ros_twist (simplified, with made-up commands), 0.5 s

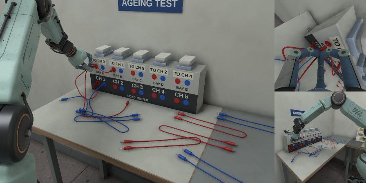R 577 424 152, 68 5 -73, 42 -84 34, 0, tips 0 -9 133, 5 3 130, -8 6 133. Base. Camera -153 -468 546, 71 56 -43, 61 -79 -3

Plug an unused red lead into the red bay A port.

twist: {linear: {x: 0.018, y: -0.005, z: -0.009}, angular: {x: 0.00, y: 0.00, z: 0.00}}
gripper: {position: 0.000}
thumb: {thumb_x: 0.000, thumb_y: 0.000, thumb_z: 0.000}
index: {index_x: 0.000, index_y: 0.000, index_z: 0.000}
middle: {middle_x: 0.000, middle_y: 0.000, middle_z: 0.000}
cmd_vel: {linear: {x: 0.000, y: 0.000}, angular: {z: 0.000}}
